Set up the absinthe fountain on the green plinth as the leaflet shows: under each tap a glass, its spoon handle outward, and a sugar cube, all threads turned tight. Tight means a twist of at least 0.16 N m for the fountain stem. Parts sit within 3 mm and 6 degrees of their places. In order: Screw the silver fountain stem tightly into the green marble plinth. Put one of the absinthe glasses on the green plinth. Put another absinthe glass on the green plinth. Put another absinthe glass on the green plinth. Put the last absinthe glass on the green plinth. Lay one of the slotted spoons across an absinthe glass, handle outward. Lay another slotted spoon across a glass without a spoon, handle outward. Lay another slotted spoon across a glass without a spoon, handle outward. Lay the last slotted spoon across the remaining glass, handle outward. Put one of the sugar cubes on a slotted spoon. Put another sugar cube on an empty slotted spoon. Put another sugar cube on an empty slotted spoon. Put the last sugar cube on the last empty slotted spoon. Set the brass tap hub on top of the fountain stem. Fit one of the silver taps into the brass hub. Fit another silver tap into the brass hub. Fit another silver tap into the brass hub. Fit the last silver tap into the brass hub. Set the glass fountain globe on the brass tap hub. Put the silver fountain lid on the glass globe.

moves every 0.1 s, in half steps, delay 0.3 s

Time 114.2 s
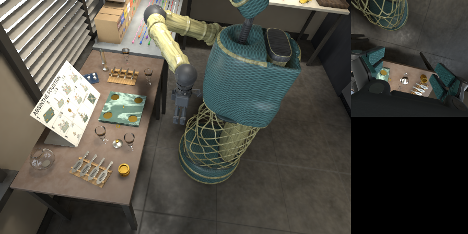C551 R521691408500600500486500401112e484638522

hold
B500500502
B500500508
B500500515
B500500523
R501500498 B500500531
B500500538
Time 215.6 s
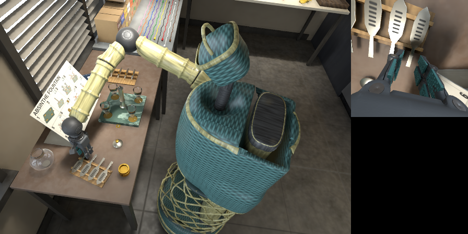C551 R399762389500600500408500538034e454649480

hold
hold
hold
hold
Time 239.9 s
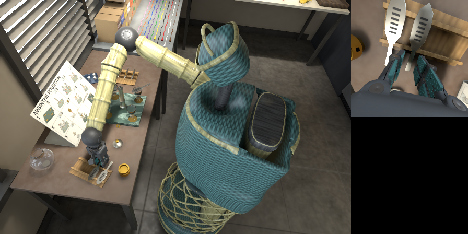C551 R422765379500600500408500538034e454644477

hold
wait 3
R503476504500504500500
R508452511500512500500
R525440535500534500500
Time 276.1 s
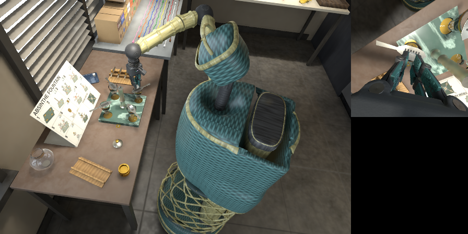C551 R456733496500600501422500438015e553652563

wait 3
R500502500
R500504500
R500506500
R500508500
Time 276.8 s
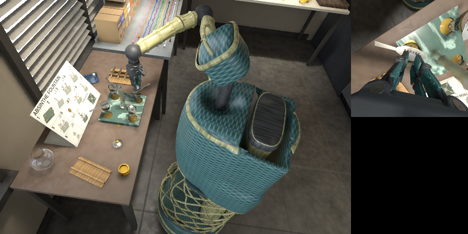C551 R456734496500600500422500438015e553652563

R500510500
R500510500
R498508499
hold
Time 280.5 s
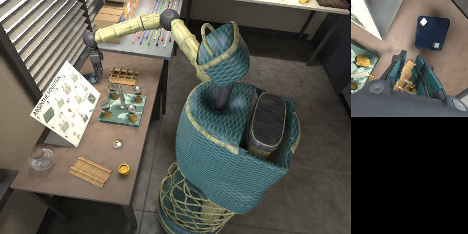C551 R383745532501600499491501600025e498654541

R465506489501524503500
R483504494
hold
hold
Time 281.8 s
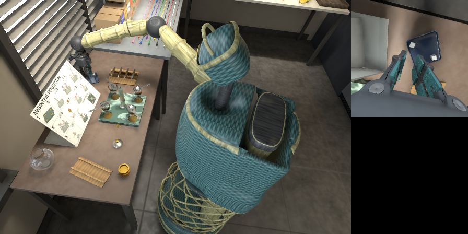C551 R369751529500600500519501598025e485659531

R488548501
R496534500501498503500
R500522500
hold
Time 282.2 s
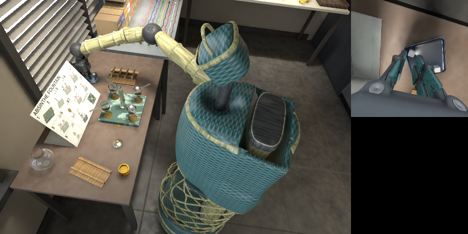C551 R365763530501600499515501599025e480668528

R501502498
hold
hold
hold
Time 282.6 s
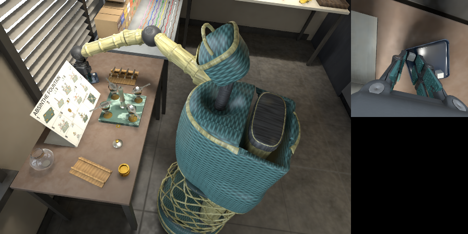C551 R365766530500600500514500599025e479670529

hold
hold
R500498500500500500490
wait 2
R500500500500500500497
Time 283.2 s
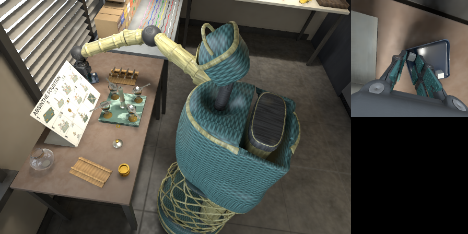C551 R365766530500600500514500599020e479670529

hold
hold
hold
hold
R501474498
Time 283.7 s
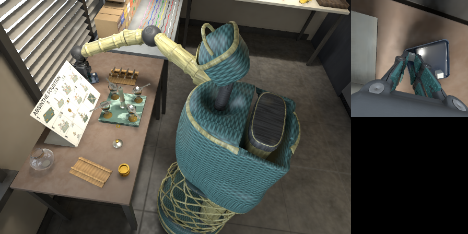C551 R365766530500600500514500599016e479670529

R501446498
R501416498
R499398497
R498390499
R501392498
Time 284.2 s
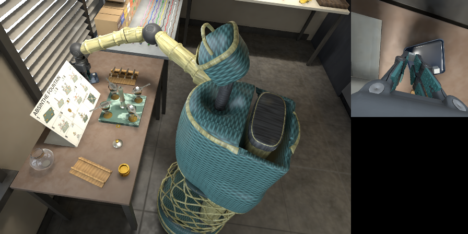C551 R365756530500600500514500599016e481664529

R501390498
R502390496
R507392490501498498500
R515400479501492498500
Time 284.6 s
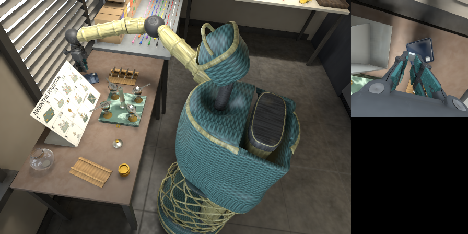C551 R365732530499600500514500599016e484653529

R534424455500484500500
R550452431500478500500
R560484421498474499500
R562508417498472499500
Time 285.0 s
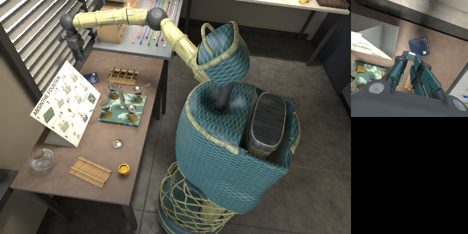C551 R369712525500600500508500600016e489641529

R565524416499472497500
R566526414499472497500
R567526413498470499500
R566526414498470499500
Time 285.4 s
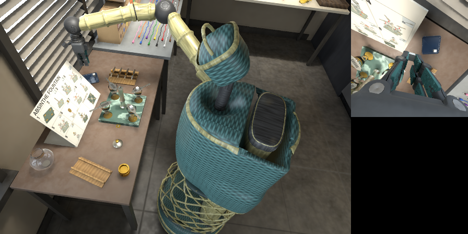C551 R382711507500600500488500599016e499636534

R566526414498472499500
R564526414498472499500
R564526414498470499500
R563524415499470497500
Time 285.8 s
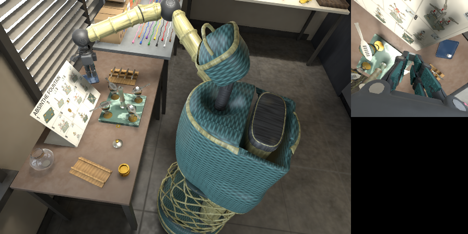C551 R396717489499600500467500594016e504634537

R564526414498472499500
R561530419498474499500
R550542438500478500500
R532552458498486499500
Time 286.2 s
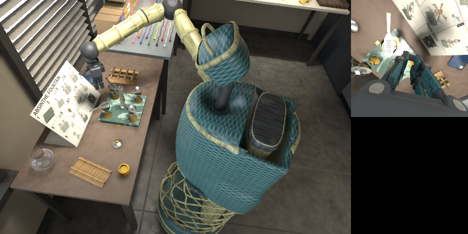C551 R410722470499600500447500585016e505632537

R516548477499494497500
R506534492
R501516498
hold
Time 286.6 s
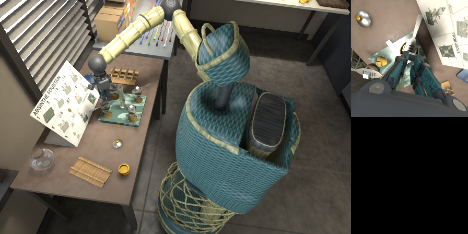C551 R418731461500600500438500578016e502634536

R498500499
hold
hold
hold
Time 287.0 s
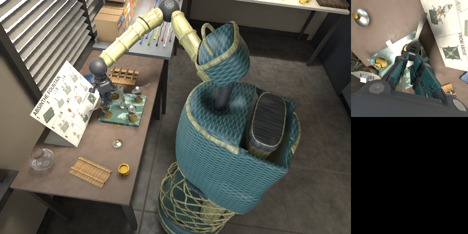C551 R418733460500600500438500578016e502635536

hold
R500502500499498502500
R501504498
R501506498
R501508498
R500510500
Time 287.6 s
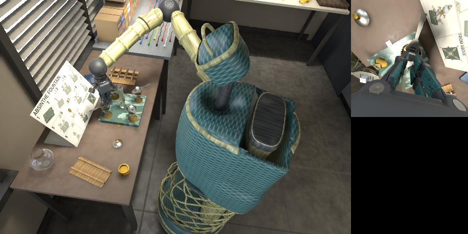C551 R418734460499600500437500578016e502636537

R500510500
R500508500
hold
R500500500
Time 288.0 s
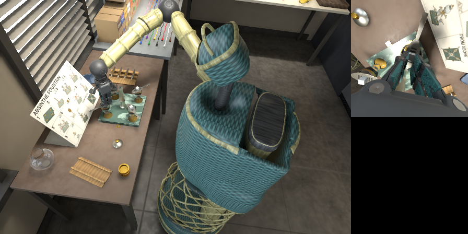C551 R418736460499600500437500578016e501637537

hold
hold
hold
hold
hold
R501500498500500500509
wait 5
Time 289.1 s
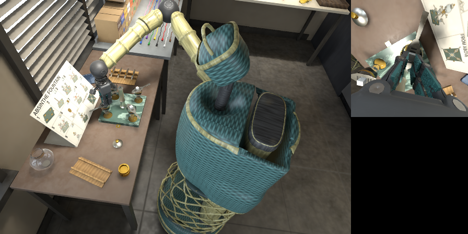C551 R418736460499600499437500578016e501637537

hold
hold
hold
hold
R499474502
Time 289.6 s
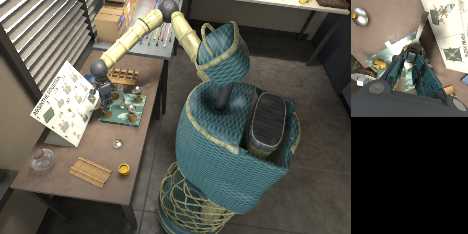C551 R418736460499600499437500578025e501637537

R496448507500502500500
R486432531500504500500
R476438557500506500500
R466470581500508500500
R460502592501508498500
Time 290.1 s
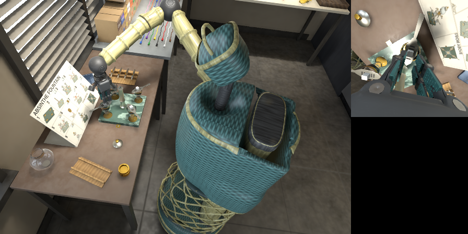C551 R416727463499600499438500579025e505633537

R457518599501510498500
R457522597500510500500
R459524598502510501500
R459524598502510501500
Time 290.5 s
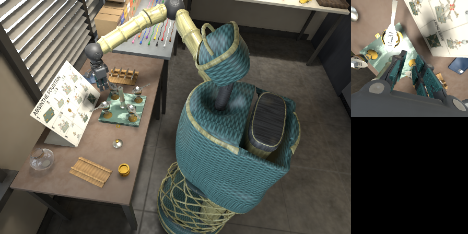C551 R408725482500600499443501582025e509636541

R460524596502510501500
R459522598502510501500
R457522597502510501500
R457522597502508501500
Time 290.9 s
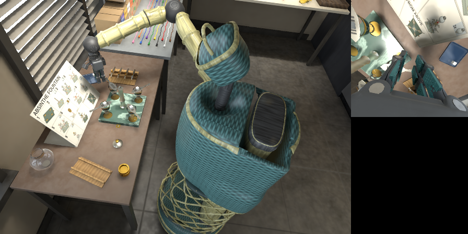C551 R400730504500600499450501587025e509641544

R457522597502508501500
R458524595502510501500
R458524595502510501500
R458526595502510501500
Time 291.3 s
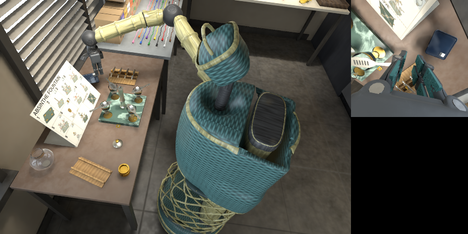C551 R391734525501600499456501590025e506648545

R462538588504508502500
R466552577504508502500
R476564553
R486568529502502501500
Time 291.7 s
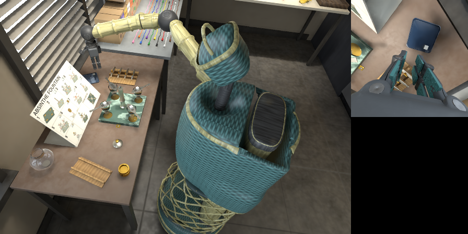C551 R383741546501600499462501593025e500656543

R495554511
R499534502
R499516497
hold
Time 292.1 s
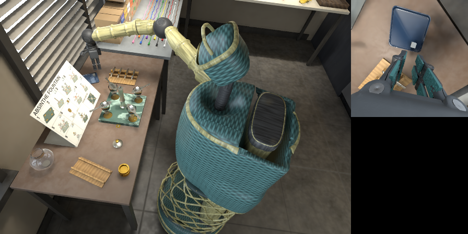C551 R379754555501600499465501594025e495665541

hold
hold
hold
hold
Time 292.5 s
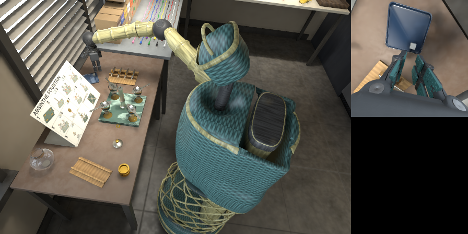C551 R379756554500600500465500594025e494666541

hold
R491512495500494500500
R479526492500488500500
R478536491500488500500
R483538494500492500500
R492530498502496501500
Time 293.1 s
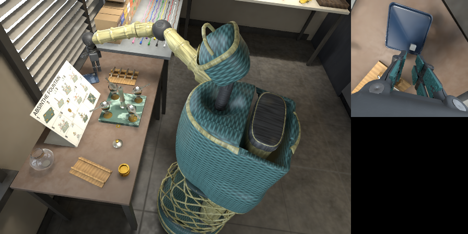C551 R377759554500600499461501592025e492668539

R497520496
R499508497
hold
hold
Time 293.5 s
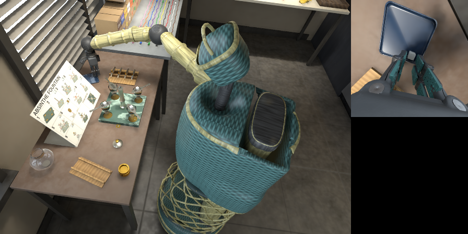C551 R375766553500600500457500590025e489672538

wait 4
R500500500500500500490
hold
hold
R499498497500500500497
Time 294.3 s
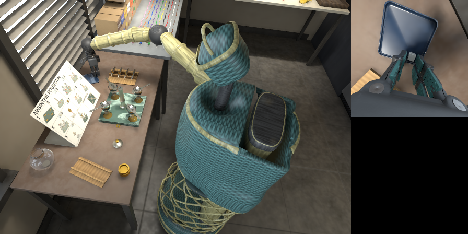C551 R375766553500600500457500590025e489673538

hold
R500498500
hold
hold
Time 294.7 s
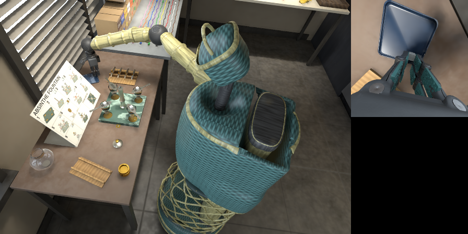C551 R375766553500600500457500590016e489673537

hold
R502474496
R505448494500498500500
R517424480500496500500
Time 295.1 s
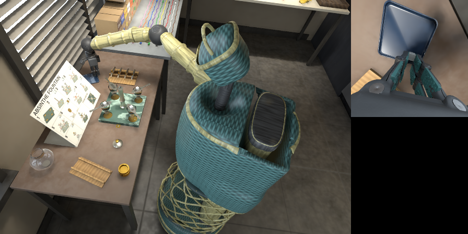C551 R375766553500600500457500590016e489673537

R532420463500496500500
R547428447500494500500
R559440436498492499500
R565450430498492499500
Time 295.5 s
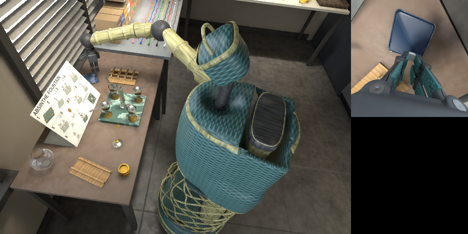C551 R378752549500600500455500589016e494663541

R566452428498492499500
R566454428499492497500
R566452428499490497500
R566452428499490497500
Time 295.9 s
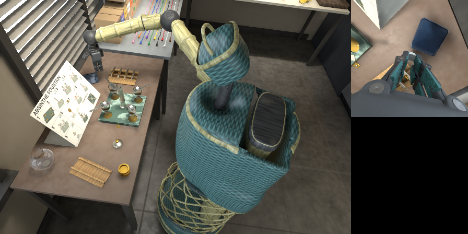C551 R391741534499600500450499587016e508652547

R564452427498492499500
R564454427498492499500
R567456426499492497500
R567468426499490497500e536482509
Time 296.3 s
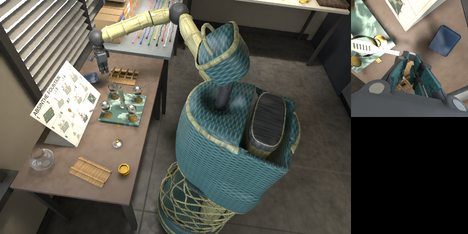C551 R405730519499600501444499583016e518643550

R563486429498490499500
R546522449
R526548471499498497500
R509552487
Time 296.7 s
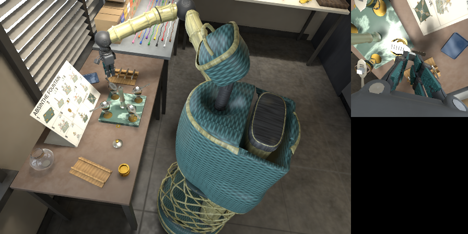C551 R419724503499600501438499579016e526639551

R503534495
R501516498
R501504498
hold
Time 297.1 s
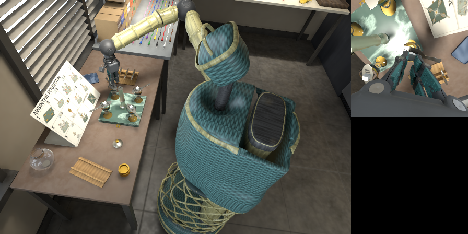C551 R422733500500600501438499578016e525641552

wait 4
R500502500
R500504500
R500506500498498499500
R498508499
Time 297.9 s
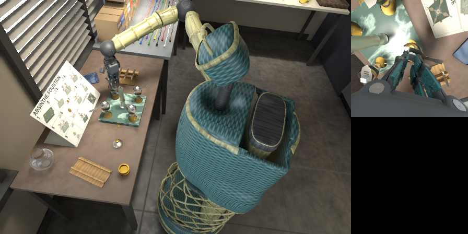C551 R422733500500600500438500578016e525642552

R498510499500500500500
R501510498
R501508498
hold
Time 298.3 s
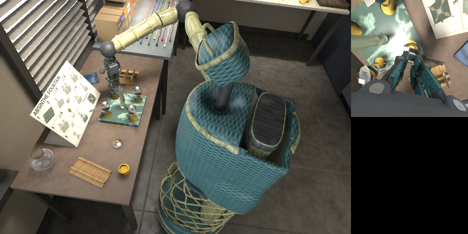C551 R422735500500600500437500578016e525643552

hold
R500500500500500500509
hold
hold
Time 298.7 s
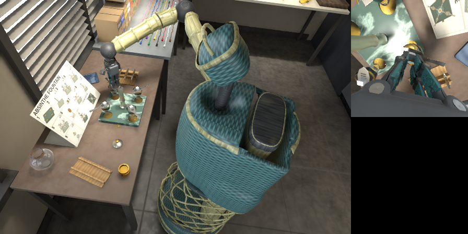C551 R422736500500600500437500578015e524643552

R501500498
hold
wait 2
R500474500500500500540
R501446498500500500540
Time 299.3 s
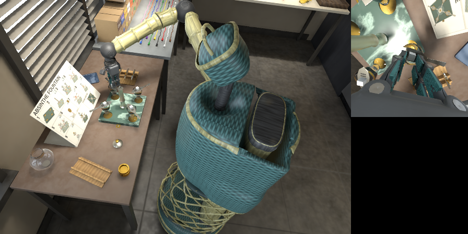C551 R422736500500600500437500578025e525643552

R500416496500500500540
R501404489500500500540
R503406468500502500519e508464488
R508422444500504500500
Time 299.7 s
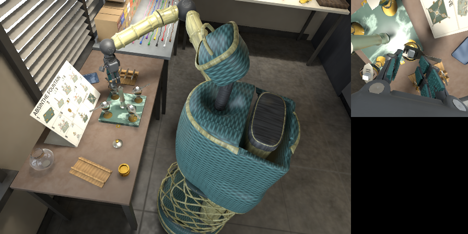C551 R422726499500600500437500578066e527639552

R512458419501504498500
R514492402501504498500
R512518396500506500500
R514528397500506500500
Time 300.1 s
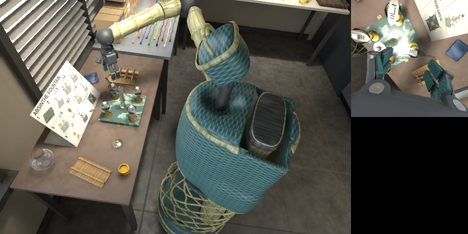C551 R424710488500600500439500579085e526631548

R516532398498504499500
R516532398498504499500
R516532398498506499500e443494462
R514530397499506502500e441494457
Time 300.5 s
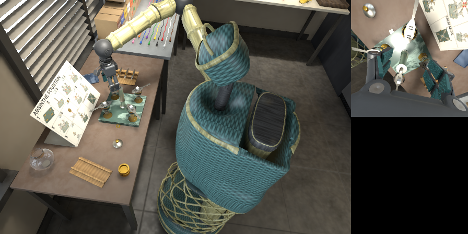C551 R427715466500600501442500582085e516626540

R514530397499506502500
R516530398498504499500
R516530398498504499500
R516532398498506499500
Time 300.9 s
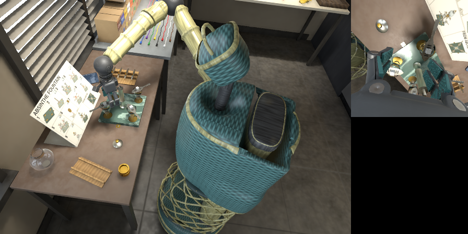C551 R430722444500600501446499584085e503624531

R514532397500506500500
R513530399499506502500
R514530397
R516530398498504499500
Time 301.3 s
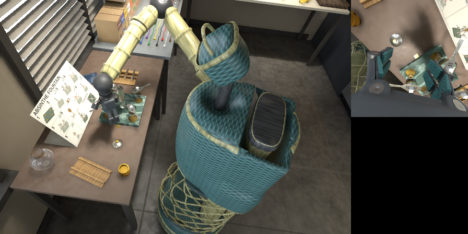C551 R433729422500600501449499586085e488622516

R516532398498506499500
R514532397499506502500
R515530400499506502500
R515530400498506499500
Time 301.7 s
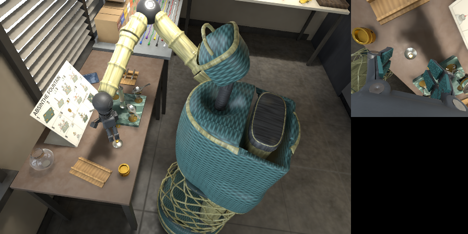C551 R436737397500600501453500588085e475622498

R514530402498504499500
R515530404500504500500e458520414
R514526415499504502500
R509520433497504501500
